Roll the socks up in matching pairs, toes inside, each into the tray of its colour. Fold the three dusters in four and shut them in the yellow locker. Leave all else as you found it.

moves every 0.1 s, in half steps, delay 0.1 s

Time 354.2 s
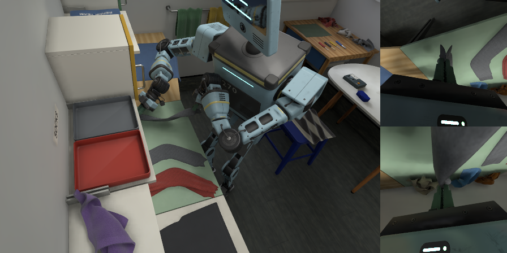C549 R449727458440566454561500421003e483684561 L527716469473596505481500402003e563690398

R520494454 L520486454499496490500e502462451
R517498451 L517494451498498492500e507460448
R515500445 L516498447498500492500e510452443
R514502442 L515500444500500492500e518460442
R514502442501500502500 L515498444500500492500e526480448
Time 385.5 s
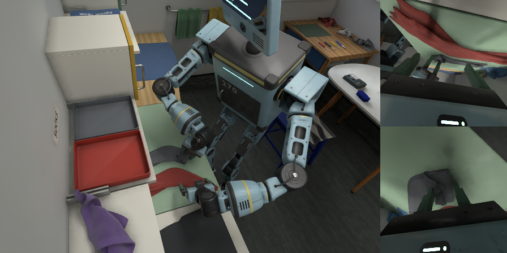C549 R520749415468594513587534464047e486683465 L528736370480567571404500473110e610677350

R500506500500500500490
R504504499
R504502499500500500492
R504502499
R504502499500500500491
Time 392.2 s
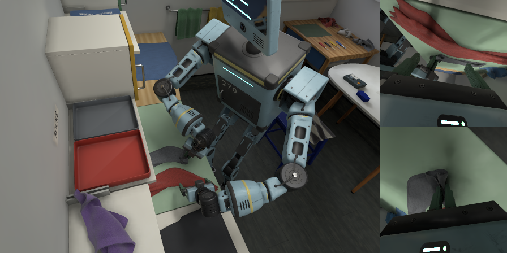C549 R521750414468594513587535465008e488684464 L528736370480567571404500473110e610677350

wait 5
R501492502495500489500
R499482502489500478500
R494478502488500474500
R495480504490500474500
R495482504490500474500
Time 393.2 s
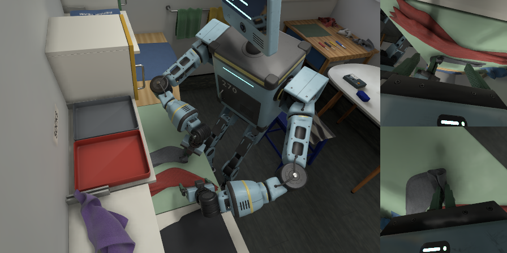C549 R521747415480598508590521463008e482683470 L528736370480567571404500473110e610677350

R493486504488500472500
R490490503487500470500
R490492503488498468500e473500556
R489492505488498466500e474500560
R487492506485498465500
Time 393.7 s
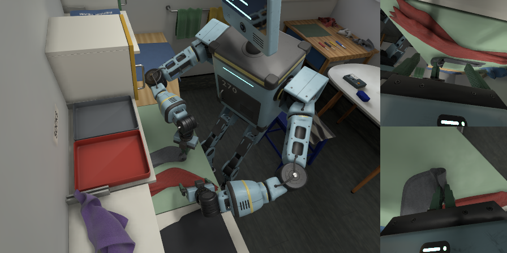C549 R519744416508600497592492463008e474683484 L528736370480567571404500473110e610677350

R485494506485498465500
R483492505486498467500
R483494505486498467500
R485494505486498467500
R484496503486498469500
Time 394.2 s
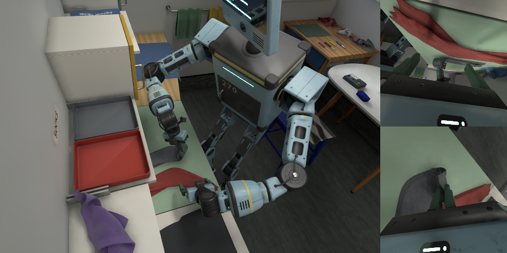C549 R514742417539591485585458468008e470686500 L528736370480567571404500473110e610677350

R484498503489498470500
R485502505490498472500
R485504505490498474500
R487506504490498472500
R486508502490498472500
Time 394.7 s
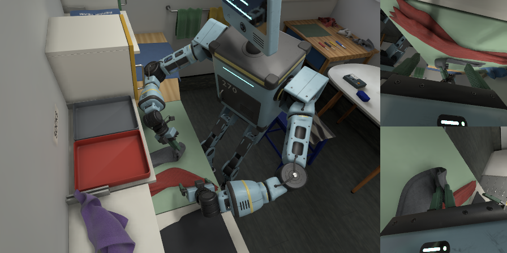C549 R510742418563574478570433475008e471690508 L528736370480567571404500473110e610677350

R486510502492496473500
R486512502492496473500
R486514502490498472500
R488514503490498474500
R492508502494498485500
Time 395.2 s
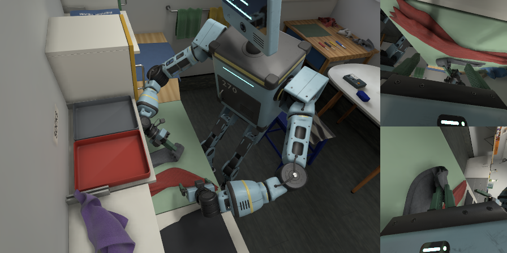C549 R506745419581553474550415484007e476696508 L528736369480567571404500473110e610677350

hold
hold
hold
hold
R500500500499500498500
hold
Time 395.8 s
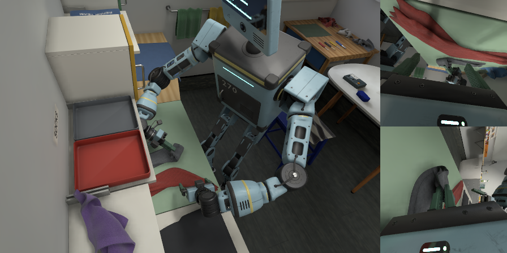C549 R505746420584547473545412486007e477698507 L528736370480567571404500473110e610677350

hold
R496502501502488501500
R493504504503478503500
R493504504502472506500
R495504506502474506510
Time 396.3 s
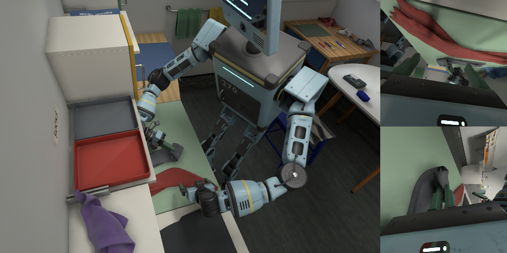C549 R504746420586548483547412490007e477697502 L528736370480567571404500473110e610677350

R497502503501484504500
R498500501500494500504
hold
R500498500500500500507
hold
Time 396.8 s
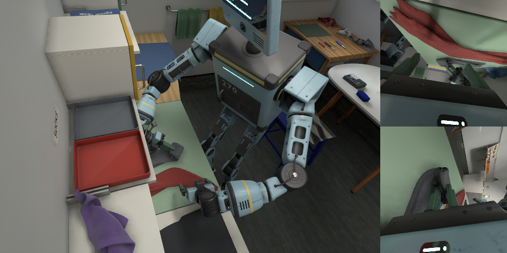C549 R504746421586550492549413495019e478696496 L528736370480567571404500473110e610677350

R498498501500502500503
R491494498497508503500e489492518
R483488499493512504503
R477484499491514505500
R479484498490516507504
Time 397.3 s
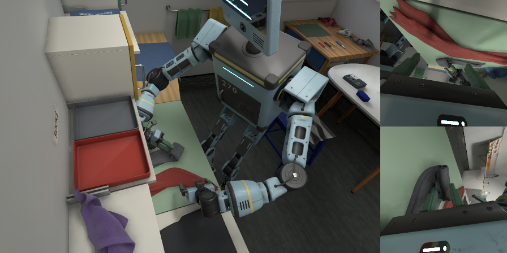C549 R501744420585551485551414495030e476694500 L528736370480567571404500473110e610677350

R489488499492516515500
R500492500493516525504
R508492500494516529500
R513490502493516527504
R518492505491516528500
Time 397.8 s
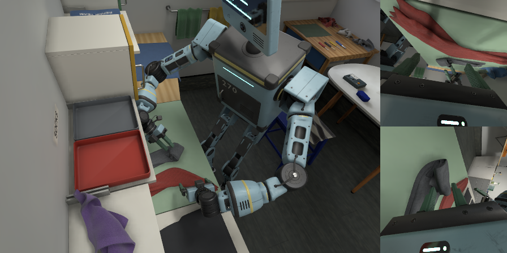C549 R500741420569565469566425492042e472692512 L528736370480567571404500473110e610677350

R521492506492516529504
R521492506493516527500
R520492504493514527504
R520496504493514527500
R518496503494514529503
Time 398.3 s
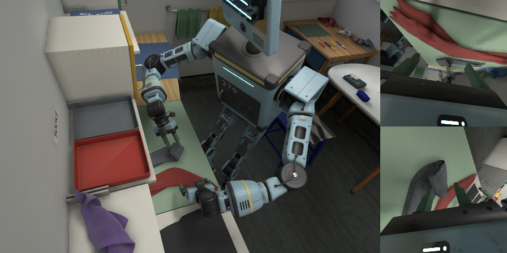C549 R505739421544578455582445486050e470688523 L528736370480567571404500473110e610677350

R516498506498506530500
R516500506505498532500e496496478
R513500502510496533500
R513500500510496533505
R513502500510494533500
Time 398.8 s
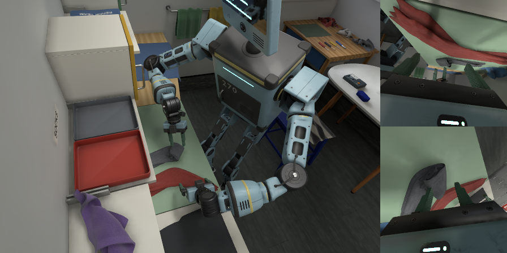C549 R509739422518588456594472483058e469688520 L528736370480567571404500473110e610677350

R513502500510494533500
R515500500510494533500
R512500499509496531500
R508500498506498519500
R502500499502498508503
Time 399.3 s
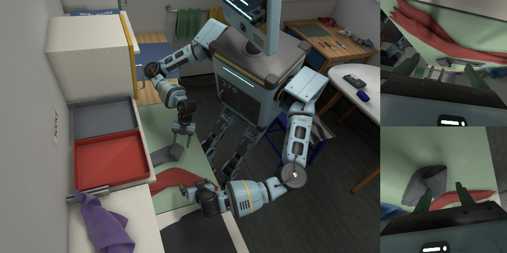C549 R513739422495593463599500486058e471690507 L528736370480567571404500473110e610677350

hold
hold
hold
hold
R493506492507508510500
R487508485513516523497
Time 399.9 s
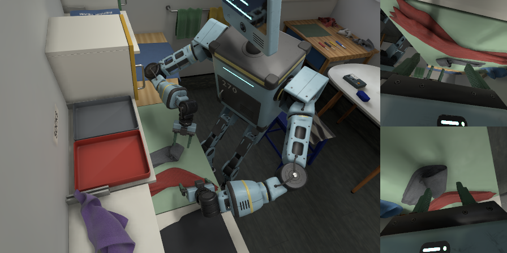C549 R513739422491593464599505486061e472690505 L528736370480567571404500473110e610677350

R489508483516518526500
R487510485517516528500e521500429
R487512491517516528500
R486512496516516525500
R491514498511510516500
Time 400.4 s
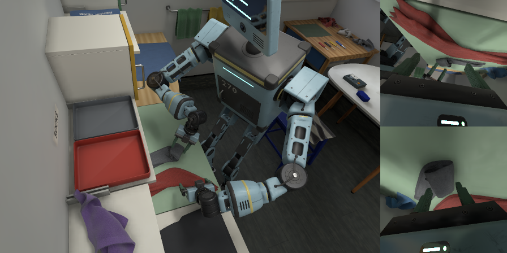C549 R509742418463591482591532474058e477691488 L528736370480567571404500473110e610677350

R496520501
R497524503
R497526503
R498522501
R498516501500500500490
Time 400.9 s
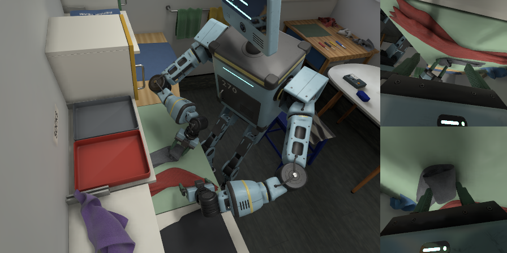C549 R508747419458590486589537472058e480694485 L528736370480567571404500473110e610677350

R500510500
R502506499500500500490
R502504499500500500490
R502502499500500500490
R504502499500500500490
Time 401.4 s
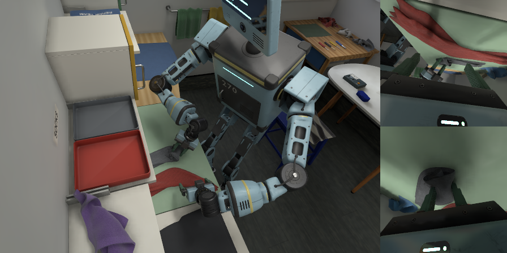C549 R508750419458590486588537472032e481695486 L528736370480567571404500473110e610677350

R504502499500500500490
R502502499500500500490
R502502499500500500495
hold
hold
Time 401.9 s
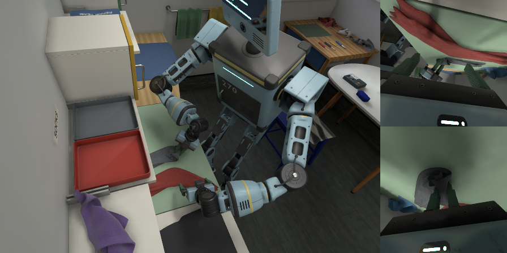C549 R509750418458589486588538472017e481695485 L528736370480567571404500473110e610677350

R500502500499500498492
hold
R500502500500500500500
hold
hold
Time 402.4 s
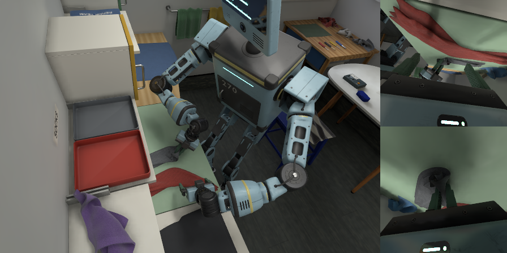C549 R509750418458590486588537472012e481695485 L528736370480567571404500473110e610677350

R502502499
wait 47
R500502500499500498494
R500502500499500498494
R500502500500500500495
R500502500500500500495
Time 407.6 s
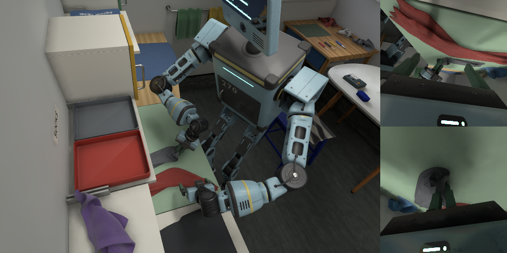C549 R509750418458590486588537472010e481695485 L528736370480567571404500473110e610677350

R500502500500500500495
hold
hold
R533498519500496494500
R565492537499494490500e505512509
R571490542497494490500e507512508
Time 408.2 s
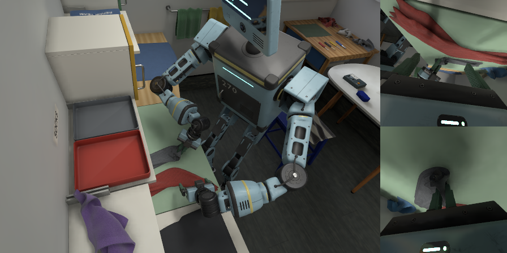C549 R514749421460591485590535473009e482696486 L528736369480567571404500473110e610677350

R559488539499494490500
R543488531499494488500
R527488521499492488500
R514490512495490483500
R504488507493488477500
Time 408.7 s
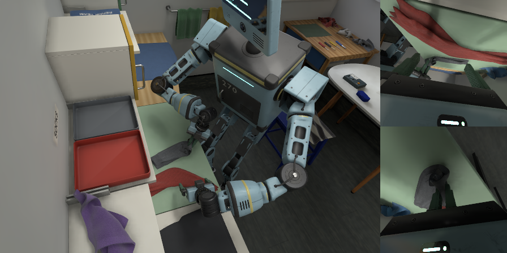C549 R526746429469593481594526477009e482698489 L528736370480567571404500473110e610677350

R499488502490486474500
R496486499490484474500
R494486500490486474500
R491486498490486474500
R491490498490486474500
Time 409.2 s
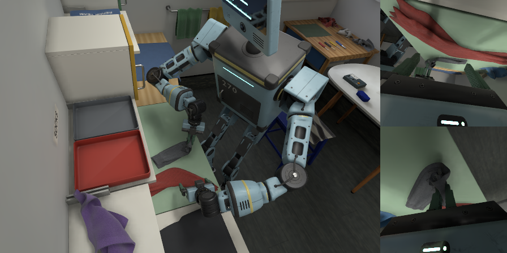C549 R525743430494596471599502488009e475695503 L528736370480567571404500473110e610677350

R489492497490486474500
R489496499494488473500
R487496500500492471500
R485496500501494468500e485478527
R483496499501494468500e487478527
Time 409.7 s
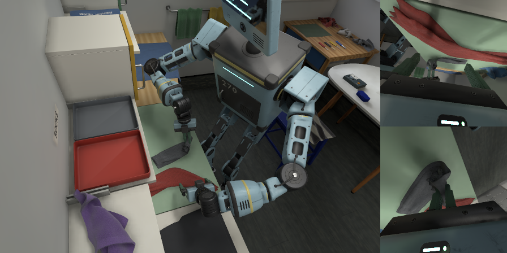C549 R522741430522592467597477500009e470689515 L528736370480567571404500473110e610677350

R483496499499494469500
R482496497499492469500
R482498497501492468500
R484496494501492468500
R486498496506488471500
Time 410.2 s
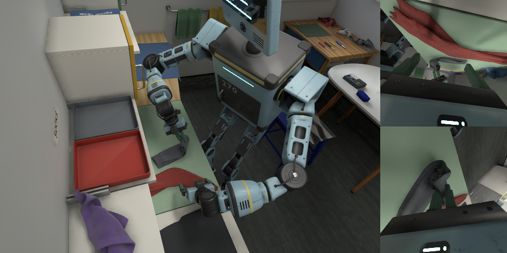C549 R517740429550581470586450506009e469686520 L528736370480567571404500473110e610677350

R487500498509482474500
R487502498512480476500
R487504498512478476500
R487506498510478478500
R485508498510478478500
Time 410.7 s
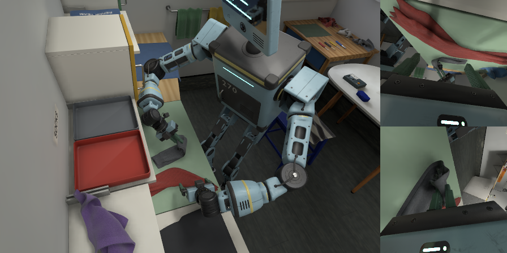C549 R513740428572568486570429513009e470688513 L528736370480567571404500473110e610677350

R485510498512478478500
R484512496512480478500
R486512496512480478500
R487512498510480478500
R493508498506488486500
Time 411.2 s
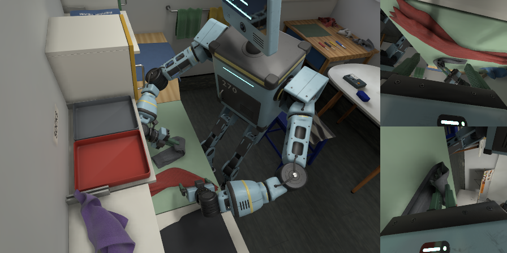C549 R509743427585551508550415516009e475692496 L528736370480567571404500473110e610677350

hold
hold
hold
R498502501500498500500
R496506499497494505500
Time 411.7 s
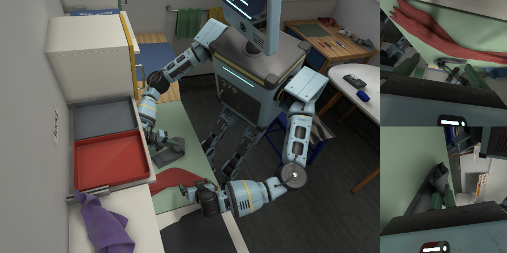C549 R508744427588546515544412516009e477692491 L528736370480567571404500473110e610677350

R493508498496490507500
R495506497497492505500
R499502498501498502510
R500500500500500500508
R501500502500500500507
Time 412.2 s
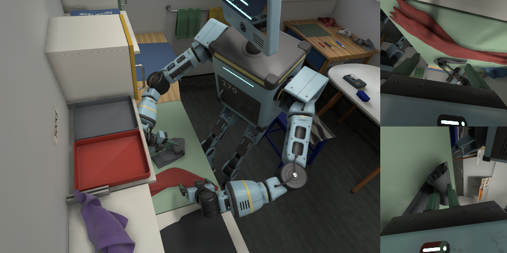C549 R507745427585550518546414520018e478692488 L528736369480567571404500473110e610677350

R501498502
R498498501500502500506
R490494495494512500500
R483490491489524499504e480496544
R477484492487530500500e477496557
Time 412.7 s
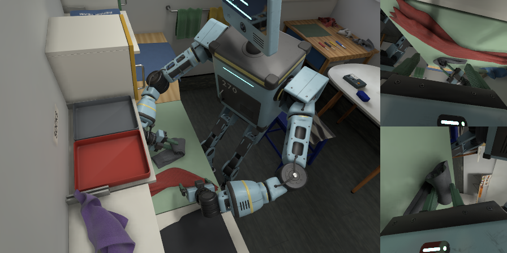C549 R506744426586550511548414520034e477692490 L528736369480567571404500473110e610677350

R476484497488530501503e481498564
R484486503487528506500e485496569
R496490507487524512504
R503490512488522514500
R507492517488522514503
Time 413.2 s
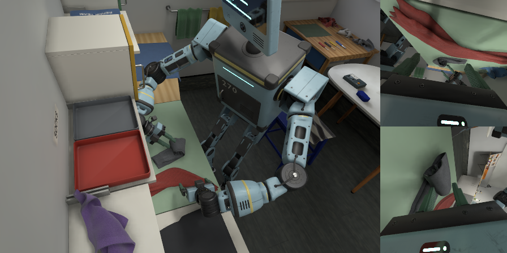C549 R502741426582555483558420517041e471690508 L528736369480567571404500473110e610677350

R510492518488522516500
R513492517488522516504
R514492512486522515500
R513492509486520517503
R515494508492510523500
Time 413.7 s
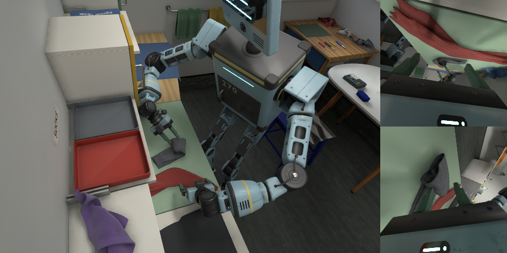C549 R505739430566563460572432512051e470688527 L528736370480567571404500473110e610677350

R517498508496500528503
R516498506497494532500
R516498504497494532504
R514500504497496532500
R512500505498494534500
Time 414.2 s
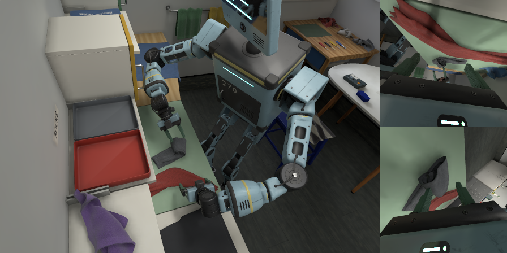C549 R509738432547577456588455515058e469684532 L528736369480567571404500473110e610677350

R509500503499490532500
R509500503500486529503e494494479
R507500502502486529500
R507500502502486529500
R507502502502486529500
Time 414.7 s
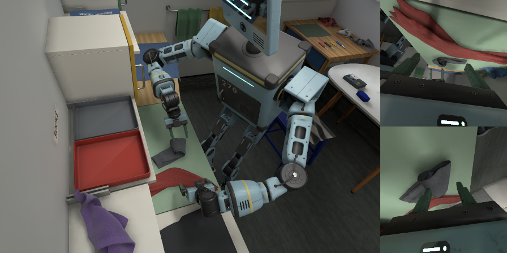C549 R512738433527588460595483525061e468682528 L528736369480567571404500473110e610677350

R504500501500484529503
R501500502500484529500
R501500502502486527500
R500500500503492516500
hold
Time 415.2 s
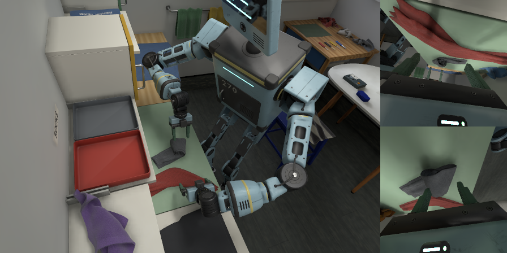C549 R512738433508592463592507538064e467684521 L528736370480567571404500473110e610677350

R500500500
hold
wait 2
R503504489501504510503
R506508477501506523506
R505510474502508527500
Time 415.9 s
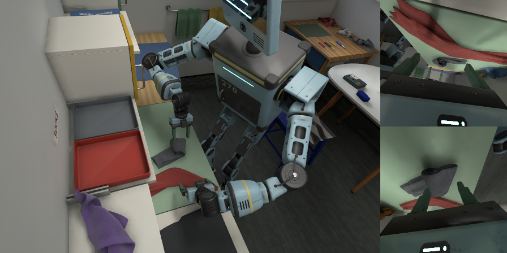C549 R512738432505593463592510537067e468684518 L528736370480567571404500473110e610677350

R501510477502510527504
R499512484501508525500
R497512490501508523500
R496516495500504515500
R498522499500502506500e504506493
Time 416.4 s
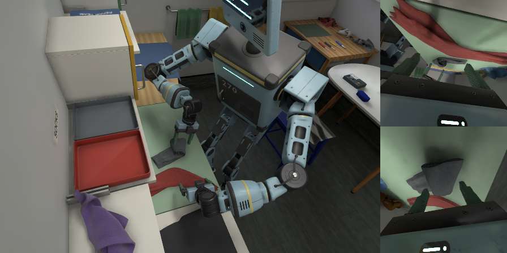C549 R513741427480591465590532530074e472691505 L528736370480567571404500473110e610677350

R498526501
R496526499500500500500
R498524499
R498520499500500500486
R498512499
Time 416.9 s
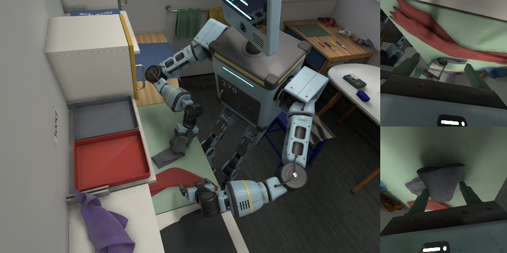C549 R512747426477591465589534530074e473693504 L528736370480567571404500473110e610677350

R498506499500500500475
R498504501
R498504501500500500490
R498504501500500500490
R500504500500500500494
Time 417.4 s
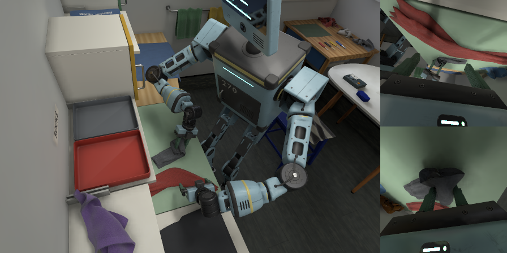C549 R512749426477591465589535530040e474693505 L528736369480567571404500473110e610677350

R500502500
hold
R498500501500500500490
R498502501500500500490
R500502500500500500496
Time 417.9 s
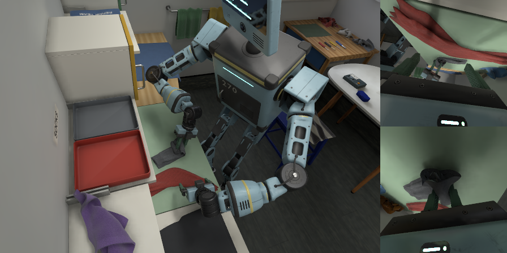C549 R512750426476590465589535530022e474693505 L528736370480567571404500473110e610677350

hold
R500502500501500498490
R500502500501500498490
hold
R500504500500500500500
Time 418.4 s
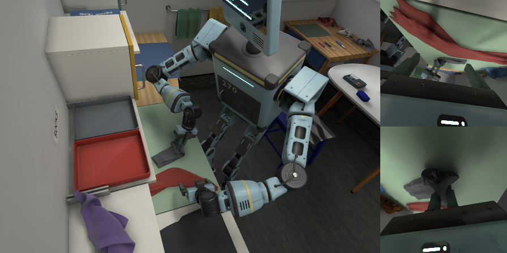C549 R511749426477591465589534530014e474693505 L528736370480567571404500473110e610677350

hold
R500504500500500500490
hold
R501504502502500499495
R501504502502500499494
R500504500502500499494
R503504503
R518502511501498496500
